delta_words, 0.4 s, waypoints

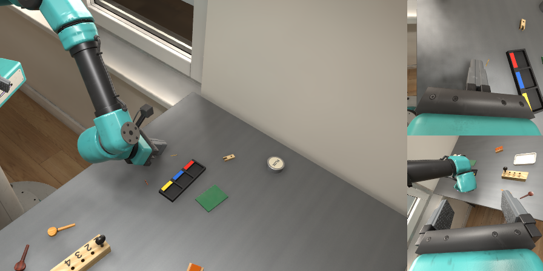R -385 513 540, 88 47 -11, -24 21 -95, 94. L -71 763 668, 67 57 48, 57 0 -82, 0. Camera 786, 5 73 69, 100 -6 0

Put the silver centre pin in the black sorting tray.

R right 0 L up 12 tipaway 0 open 30
